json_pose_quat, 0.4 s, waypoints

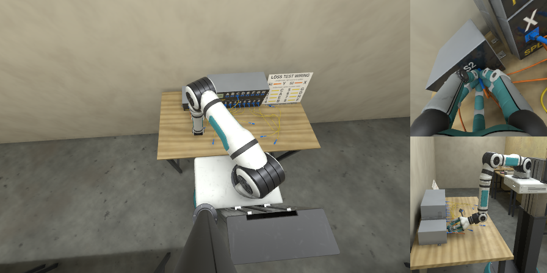R 656 193 54, 94 -2 -33, -33 5 -94, 10, tips 0 -9 147, 10 0 147, 8 12 147, -8 14 148, -7 2 144. Base. Camera -1 184 950, 41 -3 -91, -8 -100 0
{"arm": {"position": [0.656, 0.193, 0.054], "rotation": [0.414, -0.560, 0.593, -0.404], "gripper": 0.010, "thumb": [0.000, -0.009, 0.147], "index": [0.010, 0.000, 0.147], "middle": [0.008, 0.012, 0.147], "ring": [-0.008, 0.014, 0.148], "little": [-0.007, 0.002, 0.144]}, "base": [0.000, 0.000, 0.000]}

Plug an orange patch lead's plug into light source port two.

{"arm": {"position": [0.667, 0.195, 0.055], "rotation": [0.417, -0.559, 0.592, -0.405], "gripper": 0.000, "thumb": [0.000, -0.006, 0.144], "index": [-0.003, -0.002, 0.140], "middle": [0.005, 0.007, 0.146], "ring": [-0.005, 0.007, 0.146], "little": [0.003, -0.002, 0.139]}}
